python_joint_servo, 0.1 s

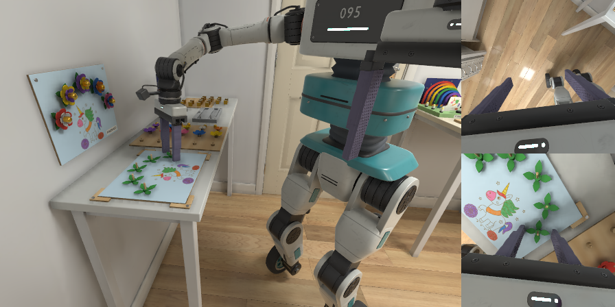R joints 78 55 -96 95 -101 71 -144, 493 -303 20, 9 1 -100, 12 -99 0, 65. L joints -35 128 38 119 116 -73 48, 385 275 217, 0 0 -100, 0 -100 0, 128. Torso joints 374. Base. Camera 686 353 352, -49 -75 -45, -84 54 2
right.servo_j([1.369, 0.954, -1.677, 1.651, -1.764, 1.241, -2.522])
right.gripper.move(0.065)
left.servo_j([-0.605, 2.237, 0.657, 2.070, 2.025, -1.274, 0.835])
left.gripper.move(0.128)
torso.move(0.374)
base.move(0.000, 0.000, 0.000)

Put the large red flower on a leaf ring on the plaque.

right.servo_j([1.381, 0.960, -1.671, 1.661, -1.757, 1.255, -2.521])
